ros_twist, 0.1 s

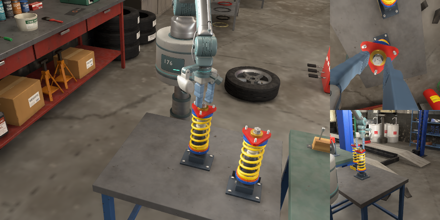R 569 339 316, -1 0 -100, 91 -42 -1, 40. Base. Camera 1631 729 972, -76 -39 -53, -48 88 3

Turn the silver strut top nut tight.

twist: {linear: {x: -0.002, y: 0.047, z: 0.000}, angular: {x: -0.03, y: -0.03, z: 1.96}}
gripper: {position: 0.040}
cmd_vel: {linear: {x: 0.000, y: 0.000}, angular: {z: 0.00}}
